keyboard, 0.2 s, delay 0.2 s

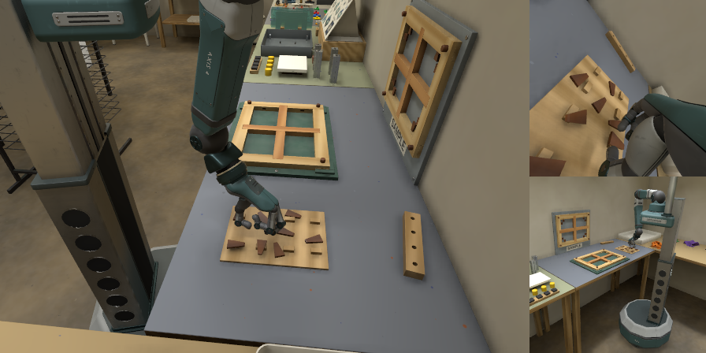R -10 531 478, -8 97 -22, 94 0 -35, 17, tips 17 24 106, 17 68 108, 6 43 74. Base. Camera 1366, 1 62 79, 100 -1 0

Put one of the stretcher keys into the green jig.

> s1 x5 thumb 0 2 0
